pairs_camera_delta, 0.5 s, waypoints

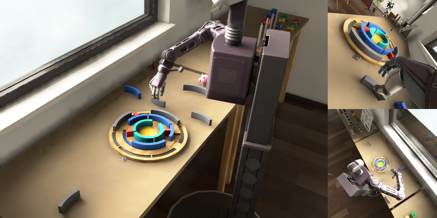R -23 -65 1836, -3 82 56, -55 46 -70, 28, tips 12 19 105, 20 60 105, 5 59 105, -9 34 55, -18 32 50. Base. Camera 1847, 3 -82 -56

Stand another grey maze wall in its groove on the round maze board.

position x=+1 y=+4 z=+8 rotation rx=+0.0 ry=+0.9 rz=+0.7 grip=+1 thumb thumb_x=+0 thumb_y=+0 thumb_z=+0 middle middle_x=+0 middle_y=+0 middle_z=+0 ring ring_x=+0 ring_y=+0 ring_z=+0 little little_x=+0 little_y=+0 little_z=+0
